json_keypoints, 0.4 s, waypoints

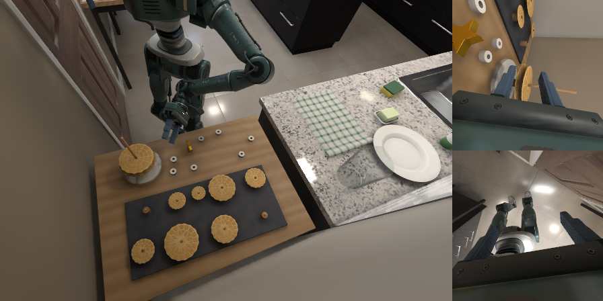R 234 -169 364, 0 0 -100, 0 -100 0, 110. L 438 301 111, 93 23 -27, 31 -17 93, 42. Base. Camera 709 637 758, -45 -17 -88, -47 88 7
{"right": {"points": [233.9, -168.5, 483.8, 234.1, -103.5, 363.9, 233.7, -233.5, 363.8]}, "left": {"points": [325.7, 273.7, 143.6, 447.5, 296.2, 139.8, 428.1, 306.6, 82.1]}, "base": [0.0, 0.0, 0.000]}

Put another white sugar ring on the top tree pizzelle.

{"right": {"points": [234.3, -168.5, 483.5, 234.5, -103.5, 363.6, 234.1, -233.5, 363.5]}, "left": {"points": [322.8, 366.3, 171.2, 431.2, 407.9, 128.0, 390.1, 424.7, 85.2]}, "base": [-0.1, 0.0, 0.000]}
